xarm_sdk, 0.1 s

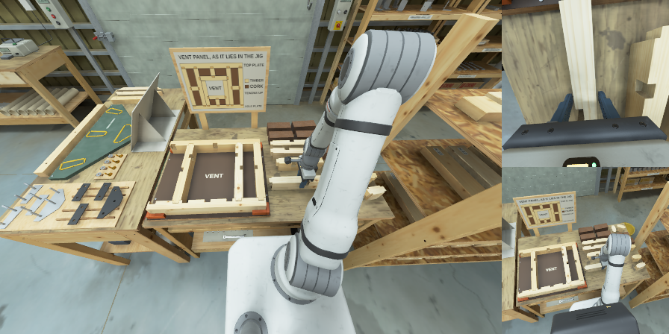R 428 -106 52, 0 0 -100, 100 0 0, 48. Base. Head -2 52. Camera -1 147 718, 62 -2 -79, -4 -100 0
arm.set_servo_cartesian([428.4, -105.6, 51.8, -179.9, 0.1, 89.9])
arm.set_gripper_position(373)
base.move(0.0, 0.0, 0.0)
head.move(-2.1, 52.0)

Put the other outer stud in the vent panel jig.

arm.set_servo_cartesian([428.6, -105.6, 48.6, -180.0, 0.1, 89.9])
base.move(-0.1, 0.0, 0.0)
head.move(-2.1, 51.8)
